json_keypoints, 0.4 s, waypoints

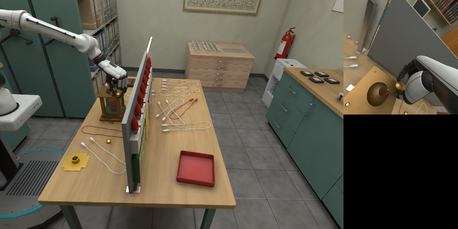R 744 12 192, -3 -9 -100, 100 -1 -3, 13, tips 12 42 177, 30 89 178, 8 62 100, -14 57 89, -30 58 80. Base. Camera 994 -990 753, 5 82 -57, 100 -2 6
{"arm": {"points": [747.1, 23.0, 311.9, 727.5, 12.3, 192.9, 760.1, 11.9, 192.1], "thumb": [12.2, 41.9, 176.8], "index": [29.7, 89.4, 177.8], "middle": [8.4, 62.3, 100.2], "ring": [-14.0, 57.5, 89.1], "little": [-30.3, 57.8, 80.1]}, "base": [0.0, 0.0, 0.000]}

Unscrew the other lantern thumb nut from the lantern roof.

{"arm": {"points": [747.2, 23.6, 312.1, 733.8, 12.6, 192.9, 753.8, 12.4, 192.4], "thumb": [21.2, 54.5, 173.6], "index": [23.2, 76.0, 174.7], "middle": [8.4, 62.3, 99.4], "little": [-29.9, 57.9, 80.2]}, "base": [0.1, 0.1, 0.000]}
